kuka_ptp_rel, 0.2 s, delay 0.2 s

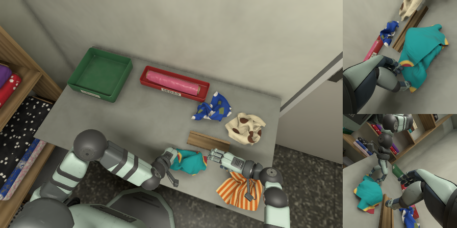R joints 166 74 11 102 18 -64 -106, 425 -289 148, 8 49 -87, 15 86 50, 60, tips 12 3 105, 18 76 105, 4 75 105, -10 76 102. L joints 130 -18 67 108 62 8 27, 402 -113 21, 2 0 -100, -99 15 -2, 33, tips 13 -16 104, 18 -62 105, 3 -62 106, -11 -63 102. Torso joints 591. Base. Camera 220 -182 957, 39 15 -91, 34 -94 -1

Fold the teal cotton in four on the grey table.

R: GRIP(60.1)
L: PTP_REL {A1 -0.05, A2 0.03, A3 -0.07, A4 -0.02, A5 -0.05, A6 0.05, A7 -0.06}
L: GRIP(33.7)
